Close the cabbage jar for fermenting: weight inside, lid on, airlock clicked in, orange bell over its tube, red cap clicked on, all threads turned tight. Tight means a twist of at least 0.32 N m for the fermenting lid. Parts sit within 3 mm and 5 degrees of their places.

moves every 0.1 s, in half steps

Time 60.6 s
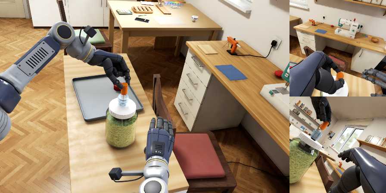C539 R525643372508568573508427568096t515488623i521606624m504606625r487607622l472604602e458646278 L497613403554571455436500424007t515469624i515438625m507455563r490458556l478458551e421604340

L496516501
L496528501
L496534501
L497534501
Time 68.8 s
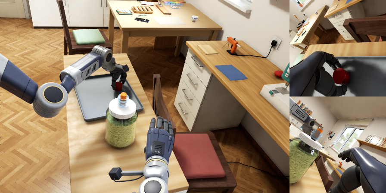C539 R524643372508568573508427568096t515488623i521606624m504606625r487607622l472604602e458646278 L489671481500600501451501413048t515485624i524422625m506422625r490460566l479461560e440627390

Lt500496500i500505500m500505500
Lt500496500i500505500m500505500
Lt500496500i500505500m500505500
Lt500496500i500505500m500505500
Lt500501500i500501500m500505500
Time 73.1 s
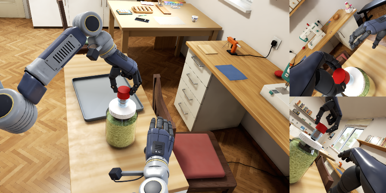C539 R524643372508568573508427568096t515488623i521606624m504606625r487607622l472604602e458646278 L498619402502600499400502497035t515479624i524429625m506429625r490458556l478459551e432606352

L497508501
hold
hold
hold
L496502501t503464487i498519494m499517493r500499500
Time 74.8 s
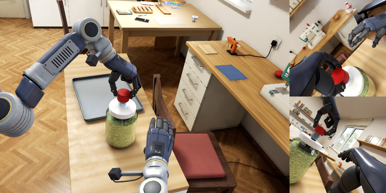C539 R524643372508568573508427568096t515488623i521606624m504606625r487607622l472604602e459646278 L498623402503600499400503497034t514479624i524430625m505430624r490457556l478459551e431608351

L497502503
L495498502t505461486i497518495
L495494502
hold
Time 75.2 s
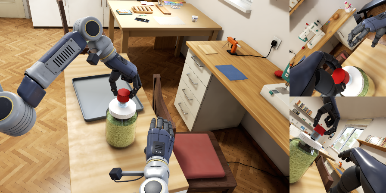C539 R525643372508568573508427568096t515488623i521606624m504606625r487607622l472604602e458646278 L498622402502600499400502497034t514479624i524430625m505430624r490457556l478459551e431607351

hold
Lt503470491i498514496m500514495
L497496501t501490498i499505499m500505499
Lt500501500i500499500m500499500
Lt500502500i500498500m500498500
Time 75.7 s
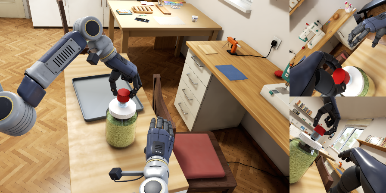C539 R525643372508568573508427568096t515488623i521606624m504606625r487607622l472604602e458646278 L499622402502600499400502497038t515481624i524428625m505429625r490457556l478459551e431607351

Lt500503500i500497500m500497500
Lt500503500i500496500m500496500
Lt500508500i500491500m500491500r500502503l500500503
Lt500505500i500494500m501493500r500503504l500501503
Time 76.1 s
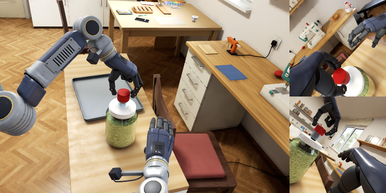C539 R524643372508568573508427568096t515488623i521606624m504606625r487607622l472604602e458646278 L498622402502600499400502497050t515487624i524421625m505422625r490458558l478459552e431607351

Lt500503500r500502506l501502506
Lt500499500l500501504
L496498501r500500503l500500503
L496486501r500500502l500500502
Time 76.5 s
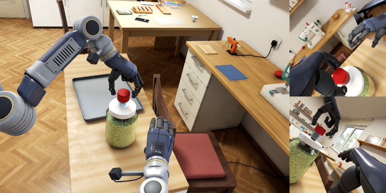C539 R525643372508568573508427568096t515488623i521606624m504606625r487607622l472604602e458646278 L498622402502600499400502497052t515487624i524420625m506420625r490460563l478460557e431607351

L493470502t500504500i500496500m500496500r500500502
L478454501t500512500i500487500m500487500r500500502
L458444500t500520500i500480500m500480500r500500502l500500501
L437446499t501521498i499482500m500478500e496470488
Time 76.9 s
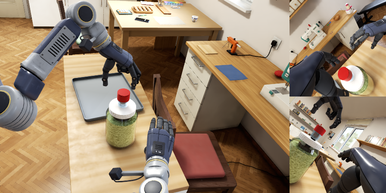C539 R525643372508568573508427568096t515488623i521606624m504606625r487607622l472604602e458646278 L492611402502600499400502497083t515502625i524404626m506404625r490460565l478460558e432603351

L426454499e488462479
L437468499i500494499l501500501e483460475
L456480499e484460479
L477490500e488472485
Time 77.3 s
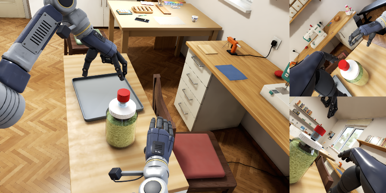C539 R524643372508568573508427568096t515488623i521606624m504606625r487607622l472604602e458646278 L481605401502600499400502497096t516512623i524396625m506394625r490460566l479460559e428595346

hold
hold
Ll500501500
hold
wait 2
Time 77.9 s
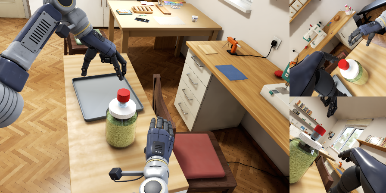C539 R524643372508568573508427568096t515488623i521606624m504606625r487607622l472604602e458646278 L481605401502600499400502497096t516512623i524395625m506394625r490460566l479461559e428593345

L495500502
hold
hold
hold
hold
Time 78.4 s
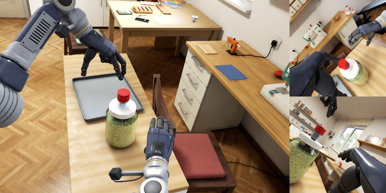C539 R524643372508568573508427568096t515488623i521606624m504606625r487607622l472604602e458646278 L481605401502600499400502497096t516512623i524395625m506394625r490460566l479461559e428593345

hold
hold
hold
hold
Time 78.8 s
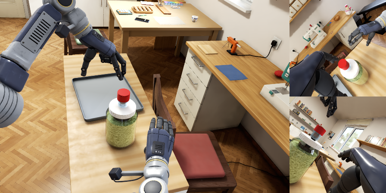C539 R524643372508568573508427568096t515488623i521606624m504606625r487607622l472604602e458646278 L481605401502600499400502497096t516512623i524395625m506394625r490460566l479461559e428593345

done
